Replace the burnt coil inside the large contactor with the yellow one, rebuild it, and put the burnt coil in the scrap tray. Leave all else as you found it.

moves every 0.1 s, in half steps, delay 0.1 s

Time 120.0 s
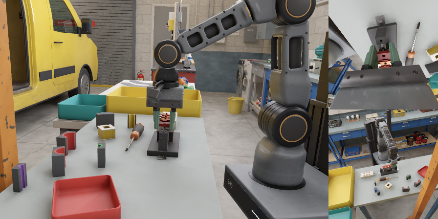C512 R503556442500600499400500506030e581474449

R490464479
R484480465
R476494448501500499500
R467500431
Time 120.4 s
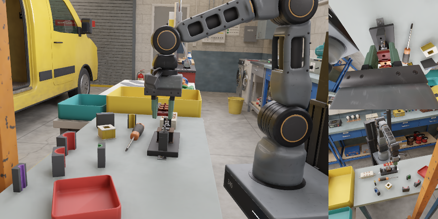C512 R501548438500600499400500506030e581474449

R460504418
R459506408
R457506407
R459506408
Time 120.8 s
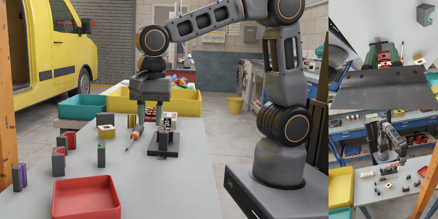C512 R493549421500600500400500506030e571476445

R463510421
R470518436
R480534455
R487550473501500501500
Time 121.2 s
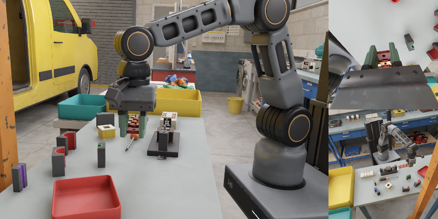C512 R485551404500600500400500506030e560480437

R493562487
R499570496
R500566500
R500552500
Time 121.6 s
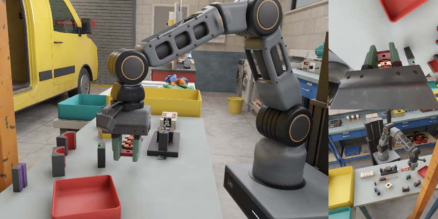C512 R483566400500600500400500506030e553484433

R501536501
R501524501
R500514500
hold
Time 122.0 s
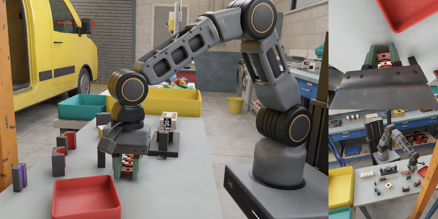C512 R483573400500600500400500506030e551485432

hold
hold
R501500501500500500540
R501500501500500500540
R501500501500500500540
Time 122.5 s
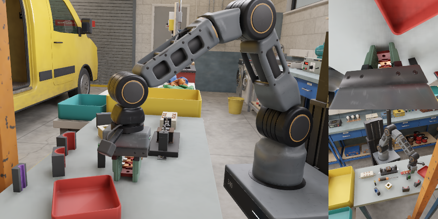C512 R483574400500600500400500506032e551485432

R499500501500500500540
hold
R500500500
hold
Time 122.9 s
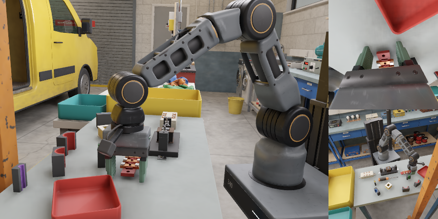C512 R483574400500600500400500506063e551485432

hold
R500494500
R500486500
R500468500
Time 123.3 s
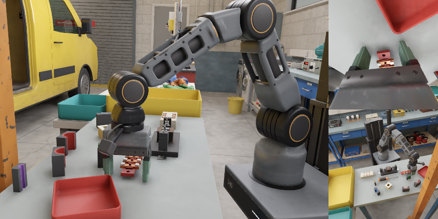C512 R483573400500600500400500506072e552485433

R500448500
R500426503
R500410506
R506410520
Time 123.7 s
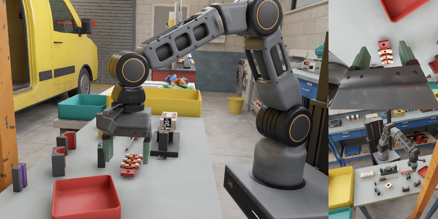C512 R483561400500600500400500506072e555483434

R514428540
R523452562
R530476583
R534492596
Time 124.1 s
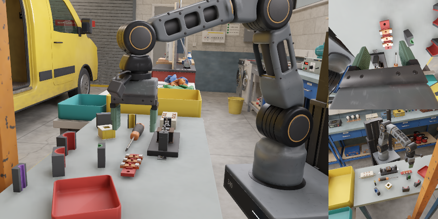C512 R487547410499600500400499506072e563478440

R536498600
R536500600
R536502600
R536502600
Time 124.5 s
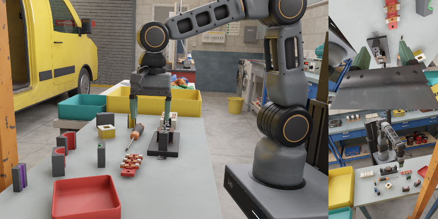C512 R496547434499600500400499506072e577474448

R536500600
R531508590
R524522572
R516546547
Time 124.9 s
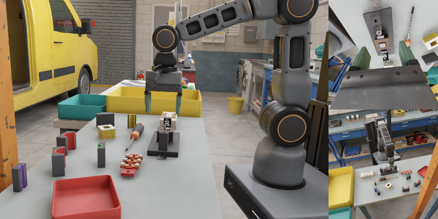C512 R502548451500600500400500506072e583474450

R509570525
R504580510
R500572503
R500554500
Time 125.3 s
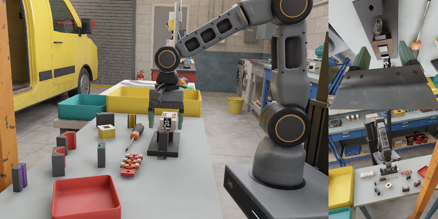C512 R504562456500600500400500506072e580474450

R500536500
R500520500
R500508500
hold
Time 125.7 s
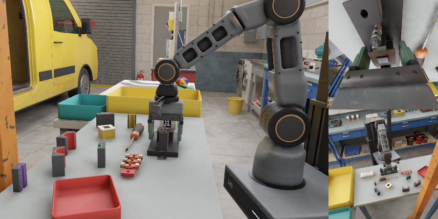C512 R504569456500600500400500506072e576475451

hold
hold
R500500500500500500492
hold
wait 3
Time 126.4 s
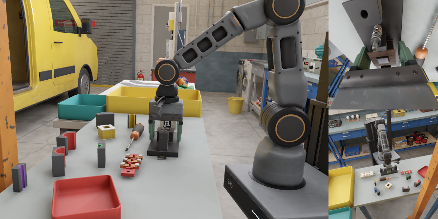C512 R504569456500600500400500506064e576475451

R500500500500500500492
hold
R500500500500500500492
hold
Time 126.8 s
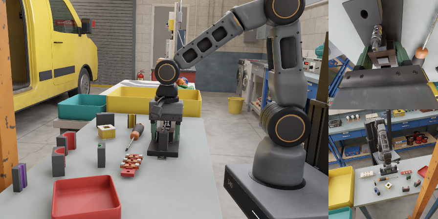C512 R504569456500600500400500506052e576475451

R500500500500500500492
hold
hold
R500494500
R500486500
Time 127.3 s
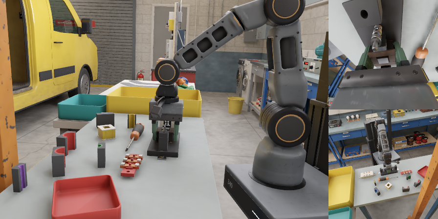C512 R504569456500600500400500506049e576475451

R499468499
R499450499
R499432499
R499420499
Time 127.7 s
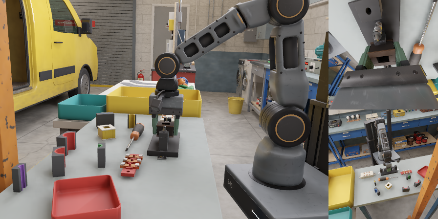C512 R504563456500600500400500506049e579474450

R496430487499502499500
R489454469499506499500
R477478444500510500500
R469494421500512500500
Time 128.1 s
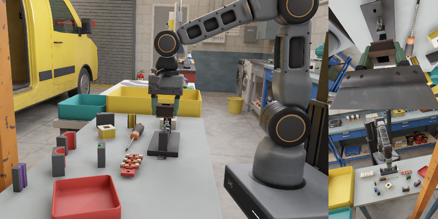C512 R503549453500600500400500508049e583474450

R463502407500514500500
R461504400500516500500
R460504396500516500500
R459504397499516501500
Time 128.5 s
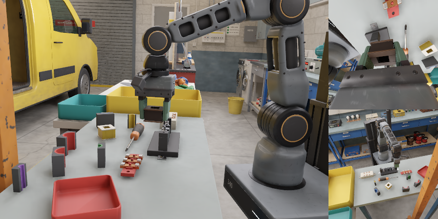C512 R495549434500600501402500518049e575475448

R459504397499516501500
R460504398499516501500
R461504397500516500500
R460504398500516500500
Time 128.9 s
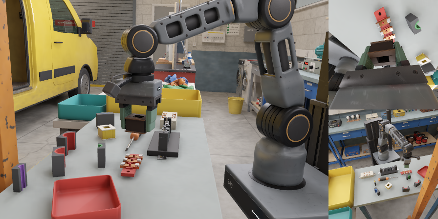C512 R486550412500600501405500530049e563478441

R460504398499516501500
R460504398499516501500
R460504398499516501500
R460506398500516500500
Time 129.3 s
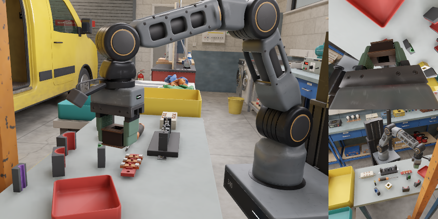C512 R478550391500600501409500541049e551485430

R466512412500514500500
R473524434499510501500
R483530458497506500500
R490532479
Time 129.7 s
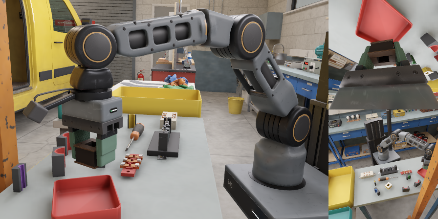C512 R471553372500600501413500550049e541497419

R496524493
R499510501
R500500503
hold
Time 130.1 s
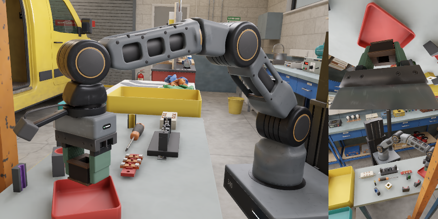C512 R470558370500600500414500551049e539500417

hold
R497514500
R494530500
R494550500
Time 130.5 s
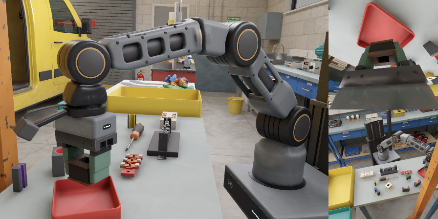C512 R469559370500600500414500551049e539500417

R497558500
R500550500
R500532500
R500514500
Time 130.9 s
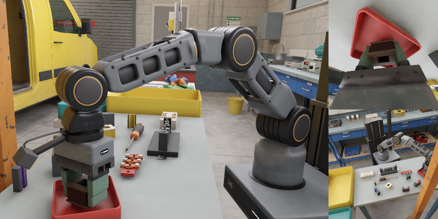C512 R468570370500600500414500551049e537502416

hold
hold
R501502501500502500511
hold
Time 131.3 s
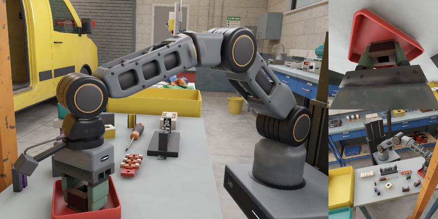C512 R468572370500600500414500551049e537503416

hold
hold
R500500500
hold
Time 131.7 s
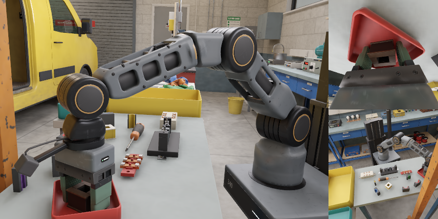C512 R469572370500600500414500551060e537503416

R500498500
R500488500
R500476500
R500454500
R499436501
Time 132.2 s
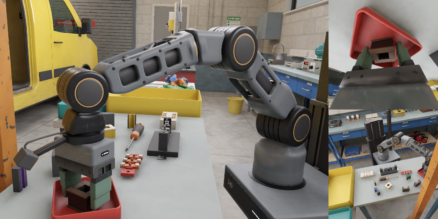C512 R469569370500600500414500551060e537502416

R499424510
R497426525500502500500
R493446552500508500500
R490470578500512500500
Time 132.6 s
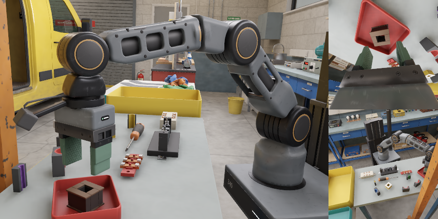C512 R468554373500600500415500552060e539499418

R486490599500514500500
R485496606500516500500
R485500609501516499500
R486500610501516499500
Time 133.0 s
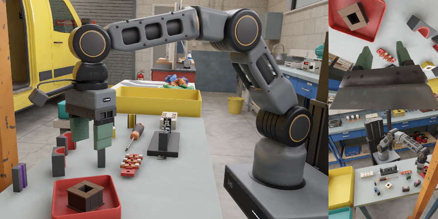C512 R465552397500600500422500562060e542491430

R488500609501516501500
R486500610501516501500
R485500609500516500500
R485500609500516500500
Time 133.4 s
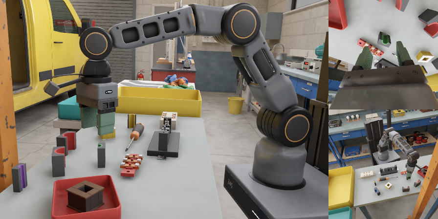C512 R463552418500600500429500570060e544488438

R486500608501516499500
R486498608501516499500
R485500609500516500500
R486500610501516501500
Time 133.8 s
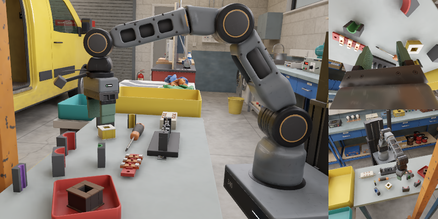C512 R460551441500600500438501578060e543487446

R485500609501516501500
R486504602500516500500
R489516582500512500500
R493530558501508499500
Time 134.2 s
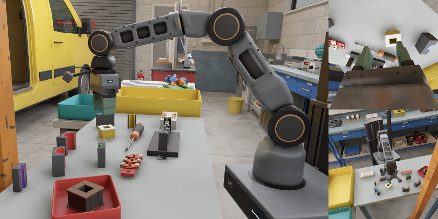C512 R458552464500600499447500585060e541489454

R496534530503506500500
R497530511
R500518500
hold
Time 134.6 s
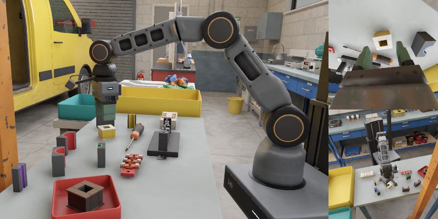C512 R457559469500600500450500587060e539491457

hold
hold
R501514501500498500514
R504528501
R504548501
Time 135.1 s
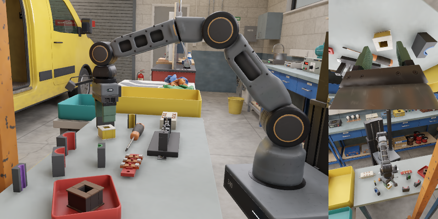C512 R457560469500600501450499586060e539491457

R503560500
R503554500
R501536501
R500516500
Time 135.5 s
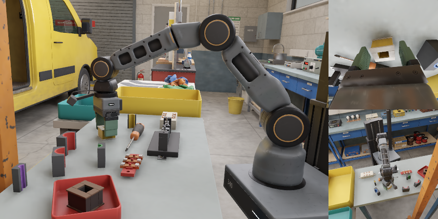C512 R458571469500600500449500586074e537493457

hold
hold
R500500500
R500500500500500500492
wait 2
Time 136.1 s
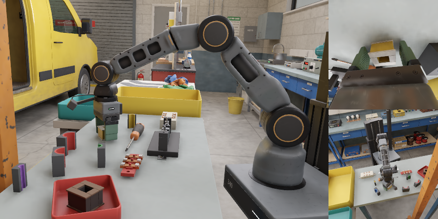C512 R458573469500600501449500586074e536493457

hold
R500500500500500500492
hold
R500500500500500500492
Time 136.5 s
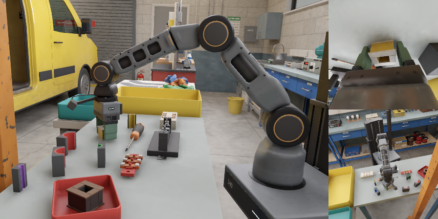C512 R458573469500600501449500586059e536493457

hold
R500500500500500500492
hold
R500498500
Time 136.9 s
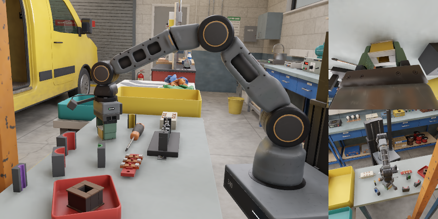C512 R458573469500600501449500586049e536493457

R500490500
R500478500500500500492
R500460500
R500440500
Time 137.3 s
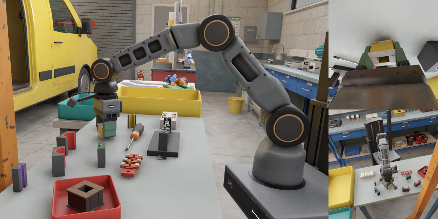C512 R458570469500600501449499586049e537493457

R503420500500498500500
R508410497499494499500
R525420494499484499500
R542440489500474500500
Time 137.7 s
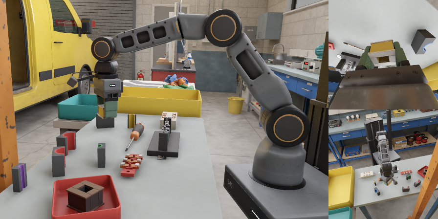C512 R459554469500600500446500584049e540490457

R555466484499468501500
R559484483500466500500
R559494483500464500500
R561496481500462500500
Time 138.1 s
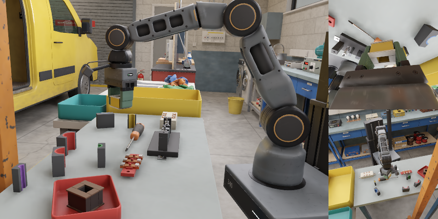C512 R472547465500600500426499567049e555481454

R562498483499464499500
R564498484499464499500
R561498484500464500500
R562498483500462500500
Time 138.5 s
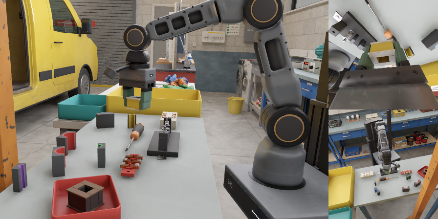C512 R484547462500600500412500547049e564477453

R562500483500462500500
R562500483500464500500
R559504483500466497500
R554512486500468497500
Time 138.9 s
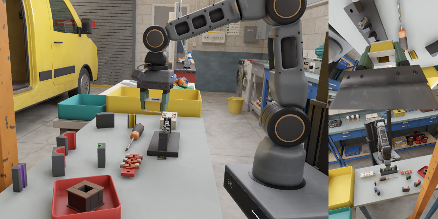C512 R497547458499600500402499522049e577474451

R538530490500476500500
R523544494500486500500
R508542497
R501530499
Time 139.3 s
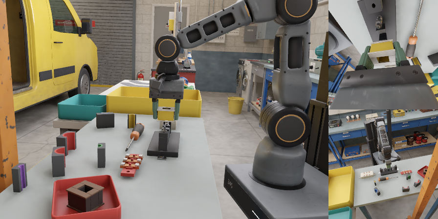C512 R504556456500600500400500506049e582474450

R501514499
R500504500
hold
hold
R500504500
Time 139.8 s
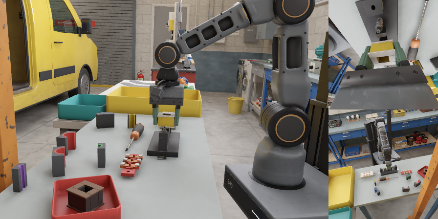C512 R504558456500600500400500507049e581474450

R499512499
R499514499
R500512500
R501508501
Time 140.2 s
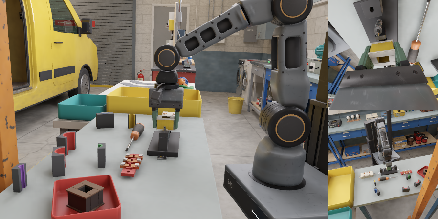C512 R504560456500600500400500507049e580474450

hold
hold
hold
R500506500
R500514500
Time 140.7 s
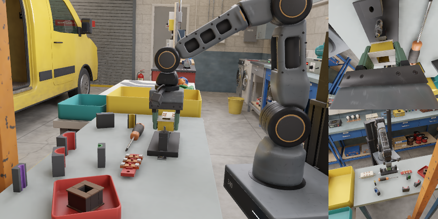C512 R504561456500600500400500507049e580474450

R500528500
R500536500
R500530500
R500520500
